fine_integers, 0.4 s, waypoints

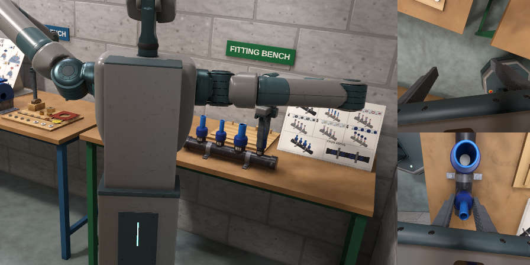R 313 -469 110, 0 0 -100, 83 -56 0, 41. L 569 448 179, 0 0 -100, 0 -100 0, 128. Base. Camera -1213 -61 717, 93 -9 -35, -6 -99 8
31320,-46934,11009,27714,14791,-3,4085,56877,44759,17899,31409,0,-26,12800,0,0,0

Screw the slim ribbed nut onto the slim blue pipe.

31316,-46936,10935,27776,14687,-15,5285,56907,44725,17888,31414,-1,-24,12800,-5,1,-4
